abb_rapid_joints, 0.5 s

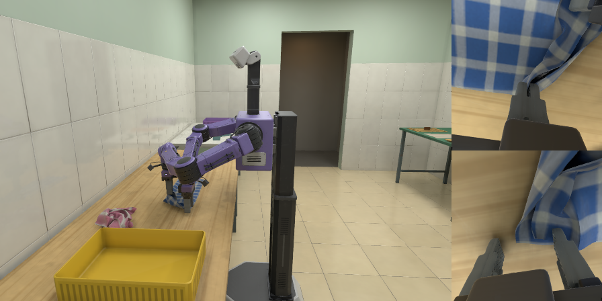R joints 81 -13 73 78 -70 -87 118, 354 172 15, 0 1 -100, 1 -100 -1, 61. L joints 67 36 101 104 -73 -112 -77, 466 100 64, 0 0 -100, -2 100 0, 2. Torso joints 733. Base. Camera 69 1448 616, 8 -97 -24, -100 -8 -1
T_ROB_R: MoveAbsJ [81.4,-13.2,73.4,77.9,-70.2,-87.0,117.8], vmax, fine, tool0;
T_ROB_R: g_MoveTo 60.6;
T_ROB_L: MoveAbsJ [66.6,36.0,101.0,103.9,-72.5,-111.8,-76.7], vmax, fine, tool0;
T_ROB_L: g_MoveTo 1.9;
Set_torso [732.5];
Set_base [0.0,0.0,0.0];

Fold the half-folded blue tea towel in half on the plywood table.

T_ROB_R: MoveAbsJ [81.5,-13.2,73.6,77.9,-70.0,-87.0,117.7], vmax, fine, tool0;
T_ROB_L: MoveAbsJ [68.3,36.0,99.3,103.9,-72.0,-110.3,-76.9], vmax, fine, tool0;
T_ROB_L: g_MoveTo 0.0;
